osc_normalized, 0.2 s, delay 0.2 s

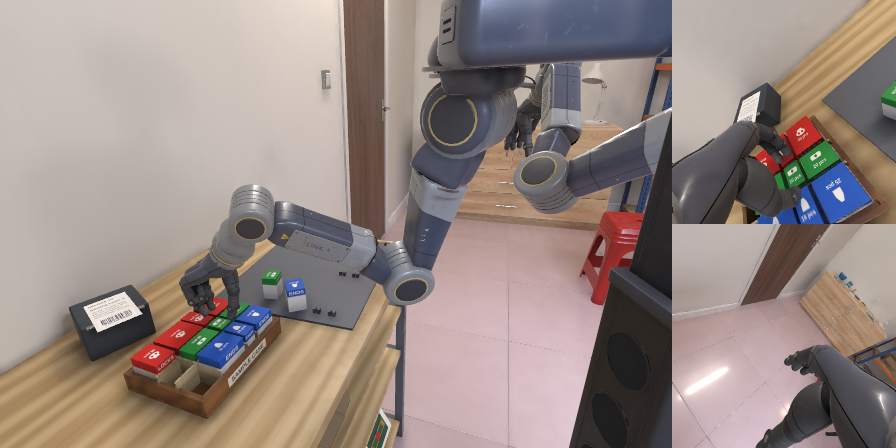R 533 -64 1058, 0 0 -100, 100 0 0, 96, tips 15 -12 123, 21 106 124, 4 106 125, -13 107 122, -28 104 102. L 127 625 869, -1 2 -100, -40 -91 -1, 39, tips 15 -20 124, 24 -74 125, 6 -74 126, -10 -42 57, -22 -41 52. Base. Camera -450 377 1259, 93 4 -37, 2 -100 -5

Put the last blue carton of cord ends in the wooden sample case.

[0.000, 0.000, 0.000, 0.000, 0.000, 0.000, -1.00, 0.000, 0.000, 0.000, 0.000, 0.000, 0.000, 0.000, 0.000, 0.000, 0.000, 0.000, 0.000, 0.000, 0.000, 0.000, 0.250, -0.235, 0.001, 0.096, 0.082, -0.419, -0.15, 0.000, 0.000, 0.000, 0.000, 0.000, 0.000, 0.000, 0.000, 0.000, 0.000, 0.000, 0.000, 0.002, 0.007, 0.013, 0.000, 0.000, 0.000]
